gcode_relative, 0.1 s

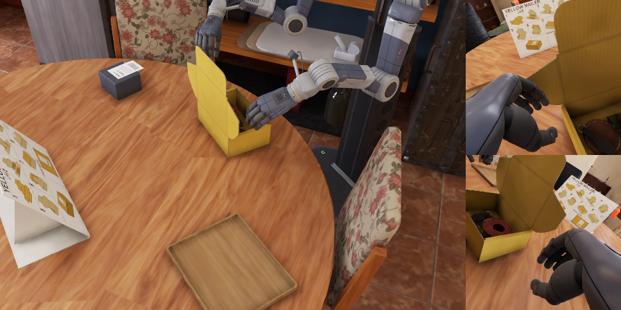R 506 -247 150, 12 33 -94, 79 54 30, 26, tips 15 26 124, 21 67 125, 4 67 125, -13 68 122, -27 70 110. L 566 172 178, 16 -42 -90, -99 -5 -15, 36, tips 15 -22 124, 21 -73 126, 4 -74 125, -13 -73 122, -27 -76 110. Base. Camera 1171 1096 1038, -36 -64 -68, -88 48 2

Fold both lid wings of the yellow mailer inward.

T1 G91 G1 X13.8 Y5.0 Z6.2 A4.8 B2.8 C-4.5 S26.5
T2 G91 G1 X10.7 Y15.0 Z7.5 A-7.0 B1.0 C2.5 S29.6
T2 M100 (thumb) 0.1 -6.0 -1.0
T2 M100 (index) 0.0 3.2 -1.0
T2 M100 (middle) 0.0 2.1 0.0
T2 M100 (ring) 0.0 1.6 0.0
T2 M100 (little) 0.0 2.4 0.0
